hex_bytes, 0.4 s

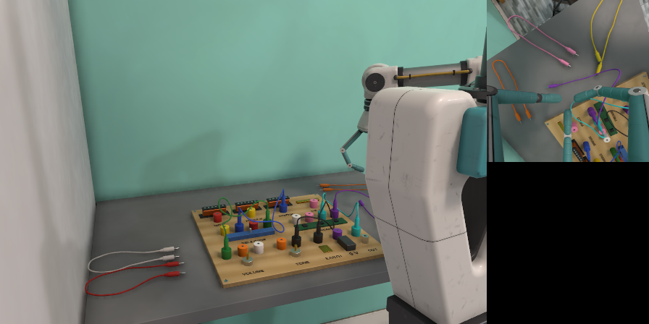R 365 409 1074, 0 100 0, -67 0 -74, 25, tips 0 -19 167, 16 9 168, -16 9 168. Base. Camera 516, 0 31 95, 100 1 0

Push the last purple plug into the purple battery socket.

6FF70C857809819DD8DAD800800800800800800800800800800800800
